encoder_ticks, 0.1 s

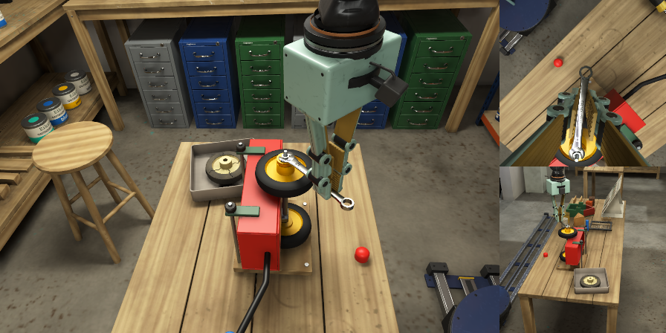R joints -2 29 114 -1 39 54, 698 20 1035, -2 -1 -100, 77 63 -2, 12. Torso joints 144. Base. Camera 764 428 1453, 11 -72 -69, -99 -9 -7
2024,2378,3340,2034,2489,2659,12,144,0,0,2048

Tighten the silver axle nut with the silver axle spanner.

2019,2385,3324,2050,2482,2770,0,144,0,0,2048
